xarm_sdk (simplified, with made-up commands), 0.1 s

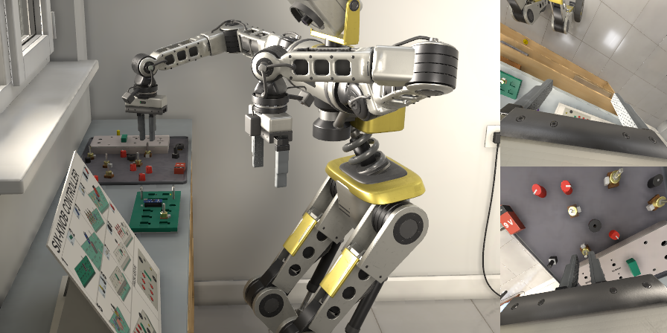R 386 -485 68, 0 1 -100, 83 -56 0, 19. L 321 311 223, 0 0 -100, 0 100 0, 110. Base. Camera 830 1588 710, -33 -89 -33, -94 34 1
right.set_servo_cartesian([386.0, -484.8, 68.0, -179.8, -0.5, 55.8])
right.set_gripper_position(146)
left.set_servo_cartesian([321.1, 311.5, 222.7, -180.0, 0.1, -179.9])
left.set_gripper_position(850)
base.move(0.0, 0.0, 0.0)

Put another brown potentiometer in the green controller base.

right.set_servo_cartesian([385.2, -491.4, 63.0, -179.9, 0.1, 56.1])
left.set_servo_cartesian([321.2, 311.6, 222.5, -180.0, 0.1, -179.9])
